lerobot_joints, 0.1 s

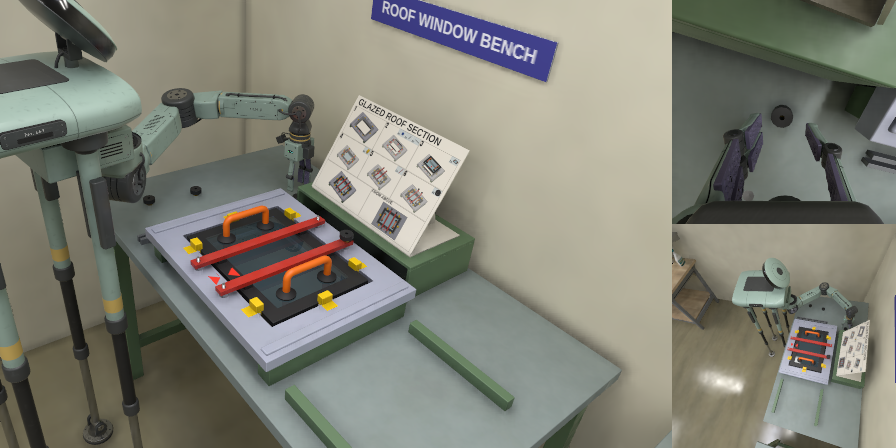R joints -36 99 85 90 -99 -95 27, 769 -94 72, 0 0 -100, -99 -14 0, 55. Torso joints 603. Base. Camera -386 -1246 953, 65 55 -53, 68 -73 8
{"j1.pos": -35.9, "j2.pos": 99.3, "j3.pos": 85.2, "j4.pos": 90.0, "j5.pos": -99.3, "j6.pos": -94.6, "j7.pos": 27.3, "grip.pos": 46, "t1.pos": 603.3, "forward.pos": 0.0, "left.pos": 0.0, "turn_left.pos": 0.0}

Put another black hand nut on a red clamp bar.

{"j1.pos": -35.6, "j2.pos": 98.3, "j3.pos": 87.1, "j4.pos": 90.3, "j5.pos": -98.3, "j6.pos": -92.8, "j7.pos": 27.1, "grip.pos": 46, "t1.pos": 603.4, "forward.pos": 0.0, "left.pos": 0.0, "turn_left.pos": 0.0}
